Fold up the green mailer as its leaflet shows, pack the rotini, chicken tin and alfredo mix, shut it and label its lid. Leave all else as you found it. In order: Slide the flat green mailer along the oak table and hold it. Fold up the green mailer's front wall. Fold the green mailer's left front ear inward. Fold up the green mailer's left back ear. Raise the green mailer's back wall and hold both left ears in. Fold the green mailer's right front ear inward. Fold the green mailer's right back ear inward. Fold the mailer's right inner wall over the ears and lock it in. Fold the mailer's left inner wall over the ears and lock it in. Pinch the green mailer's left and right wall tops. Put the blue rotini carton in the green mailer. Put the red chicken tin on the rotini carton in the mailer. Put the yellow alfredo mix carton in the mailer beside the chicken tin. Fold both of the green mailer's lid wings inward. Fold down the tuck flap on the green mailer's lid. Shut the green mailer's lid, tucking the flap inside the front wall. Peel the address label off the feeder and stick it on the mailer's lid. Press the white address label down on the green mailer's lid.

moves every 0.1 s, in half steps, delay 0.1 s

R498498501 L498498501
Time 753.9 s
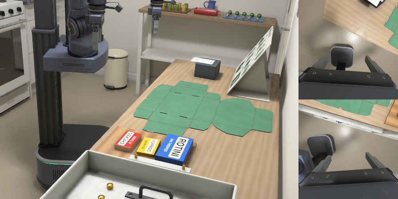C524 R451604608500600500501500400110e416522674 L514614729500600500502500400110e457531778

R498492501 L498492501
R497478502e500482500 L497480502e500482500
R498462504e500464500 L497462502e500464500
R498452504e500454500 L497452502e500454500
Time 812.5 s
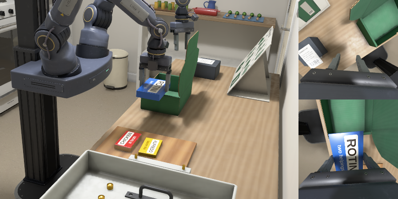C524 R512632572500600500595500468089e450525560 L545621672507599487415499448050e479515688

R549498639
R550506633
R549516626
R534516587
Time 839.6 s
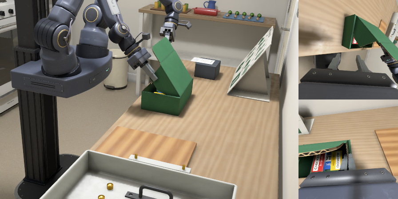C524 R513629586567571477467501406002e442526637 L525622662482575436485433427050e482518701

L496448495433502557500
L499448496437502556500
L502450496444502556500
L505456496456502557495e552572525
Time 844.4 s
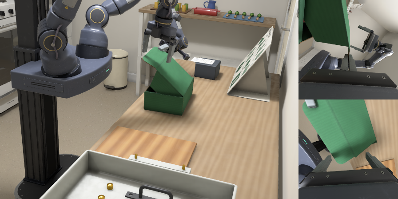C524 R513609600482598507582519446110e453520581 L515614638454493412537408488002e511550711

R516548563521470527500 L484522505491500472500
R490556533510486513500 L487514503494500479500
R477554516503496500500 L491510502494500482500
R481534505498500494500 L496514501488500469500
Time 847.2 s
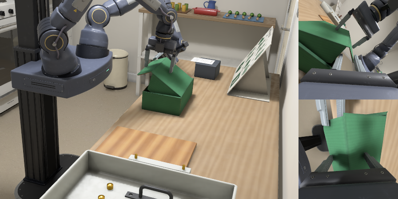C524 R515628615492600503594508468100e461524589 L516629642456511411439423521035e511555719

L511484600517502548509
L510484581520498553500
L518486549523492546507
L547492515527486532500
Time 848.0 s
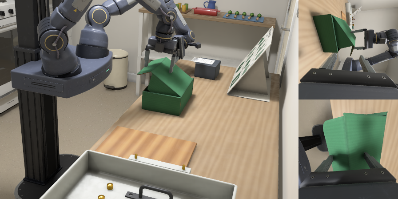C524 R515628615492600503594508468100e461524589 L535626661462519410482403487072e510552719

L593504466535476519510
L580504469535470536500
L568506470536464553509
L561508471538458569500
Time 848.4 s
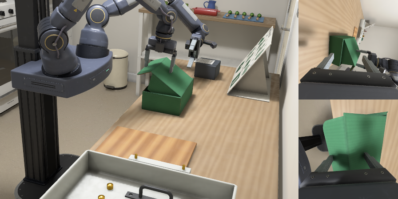C524 R515628615492600503594508468100e461524589 L555627655472538412502408460091e513552709

L557508469540452581507
L551510468541450589500
L546510467541450589503
L540510467538454582500
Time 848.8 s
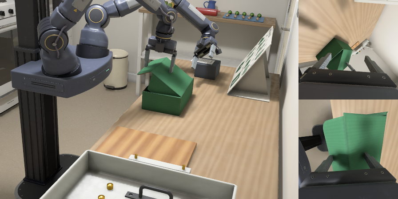C524 R515628615492600503594508468100e461524589 L568629648476548415562441449107e518557699

L532510466533458573500
L524514466530468555500
L516516462528478539500
L506522450525490519500
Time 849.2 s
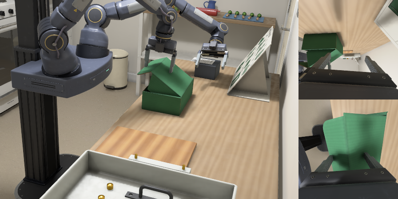C524 R515628615492600503594508468100e461524589 L576632642473555421593494464110e521565690

L496528432524496504500
L484536414524500494500
L478538406520502490500e486494423
L475534418511502491500
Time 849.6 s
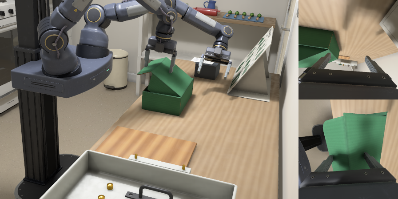C524 R515628615492600503594508468100e461524589 L576638628472566430595507468110e521567678

L474528434505500496500
L474524444
L475524451
L477520457
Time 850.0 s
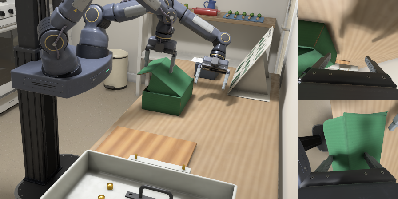C524 R515628615492600503594508468100e461524589 L571645613473570434595506468110e519567667

L480516467
L488508481
hold
hold
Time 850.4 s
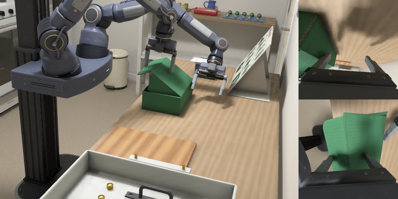C524 R515628615492600503594508468100e461524589 L568649606473570434595506468110e518568664

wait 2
R499500498
R499502498
hold
L497498500
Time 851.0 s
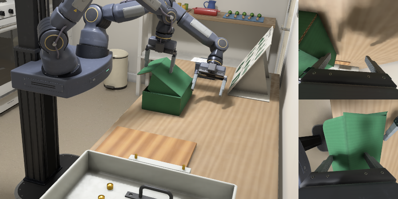C524 R515628615492600503594508468100e461524589 L568649606474570434595505468110e518568664

hold
hold
R505506496496500488484 L490498503
R512512496492500476475 L483498508
R512512496490500470500e478484530 L485498507
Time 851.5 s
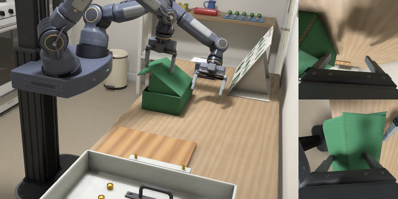C524 R516629615495600502595505468100e460524589 L567649606474570434595505468110e518567664

R510510497490500470467
R510508497488500469500
R512508496490500467475
R508510497490500467500
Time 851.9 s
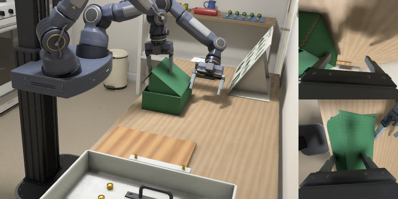C524 R519631614516598494593483469075e455520596 L566649607474570434595505468110e517565664

R505512496490500470500
R503518498488500469500
R500524500488500469500
R496520501492500476500
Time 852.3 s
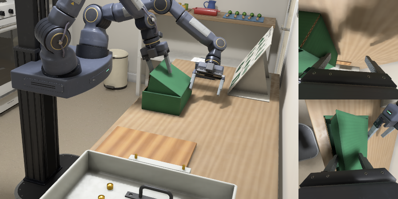C524 R520634614538592488587460471065e450519609 L566649607474570434595505468110e517565664

R496516501
R493512501502502506500
R490508500507500525508
R490504500511500534500
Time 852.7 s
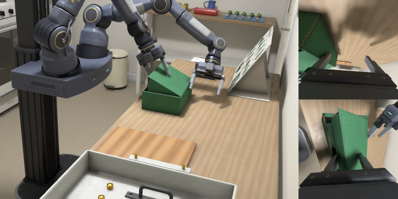C524 R519637614546588485583452472066e448521621 L566649607474570434595505468110e518565664

R490502500513500536511
R487508503511500534500
R485514504513500533513
R484520505513500530500
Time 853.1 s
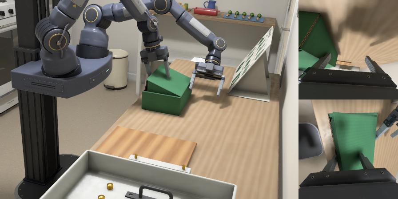C524 R517638614524597491592474470076e456521600 L566649607474570434595506468110e518565664

R484526505512500529500
R487528503508500524500
R490524503506500518500
R492514503
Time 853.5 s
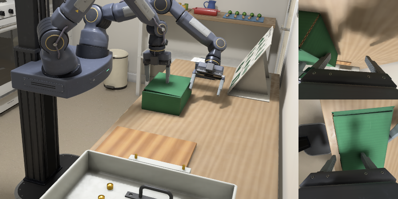C524 R515642615507600498595492468079e464527592 L566649607474570434595505468110e517565664

R494508502
hold
hold
hold
hold
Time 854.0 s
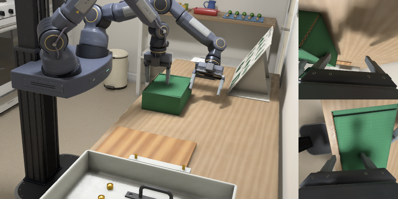C524 R515644615504600499595496468079e465528592 L566649607474570434595506468110e517565664

hold
L500498500
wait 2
L498498501
R494504502 L501494504
R494484502 L514468512503498498500
R494462499502500506494 L528440524508496497500
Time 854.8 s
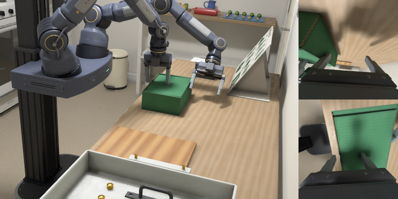C524 R515644615504600499595496468079e465528592 L566649607474570434595506468110e518565665

R498456484504500502500 L525418539510498497500
R500466464506498498480 L514420555515498493489
R502476438510498497500 L500442576520494480500
R506482417514498495468 L486472597522490466483e439390516
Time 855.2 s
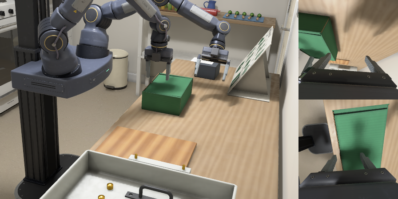C524 R515636610503600502595498469068e461525587 L571633617479577440596504471110e515557667

R507486401517500492500 L477486611527486456500e425384520
R509486397517500492484 L476486620530484451493e416392525
R509486400517500492500 L475484625532482447500e410402531
R506490417512498493500 L475484628532482447492e416420535
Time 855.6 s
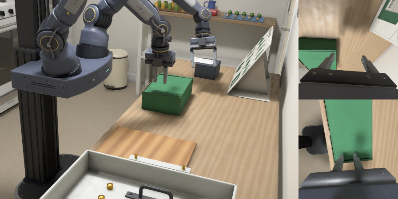C524 R517633590508599514595497469030e455524570 L567629640512589456595477479087e500533672

R504494449508498497500 L476482630531482448500
L476482632530482451491
L475484631529484455500
R500498503499500498500 L474486626523486462485
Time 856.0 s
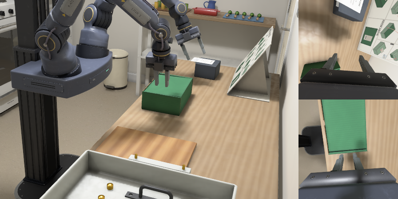C524 R518632581509598519595497469030e452526561 L562626667548585479584448483070e483518683

L475490621520488470500
L477492614514492476484
L483498586507498482500e480512592
L489504564500502487500e487516575
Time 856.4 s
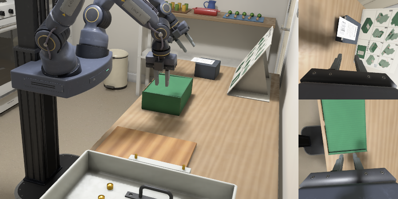C524 R519632581510598519595496469030e452526561 L557624691566575493572434481040e475516706

L491510547495506491500e495518562
L490510546494506489500e492518559
L489510544494506489500e490518553
L490510546494508489494e492520549
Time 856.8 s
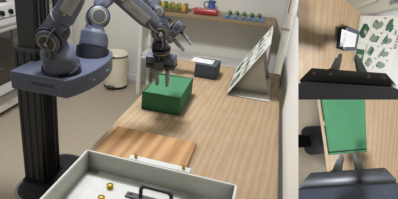C524 R519632581510598519595496469030e452526561 L555626702572569489566428480040e473519720

L490518549493512488500e495530559
L491526547488514484500e499542571
L491528547487516483500
L490528543487516480500
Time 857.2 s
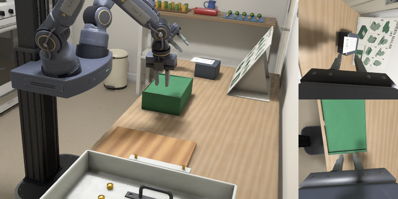C524 R519632581510598519595496469030e452526561 L554630711577560478557420480040e471525732

L496538528487514477493
L509550508486512473500
L527554492488506471500
L535550486490500475500
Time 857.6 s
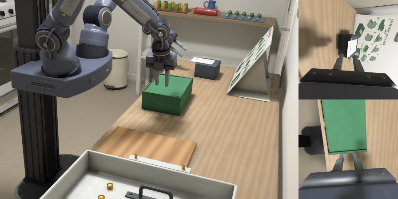C524 R519632581510598519595496469030e452526561 L555639716583544465540410484030e474539747

L524532489493498485500
hold
hold
L498496497
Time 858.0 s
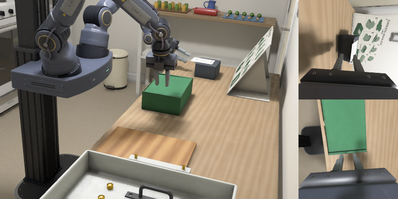C524 R519632581510598519595496469030e452526561 L559645714587534465532406488030e481553754

L499498498
hold
hold
L517498492502500499496
L536498485502500499492
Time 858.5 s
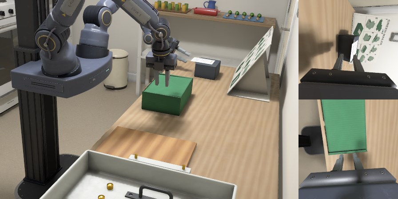C524 R519632581510598519595496469030e452526561 L559645714587534465532406488030e481553753

L544498481
L538498483500500500470
L521498491
hold
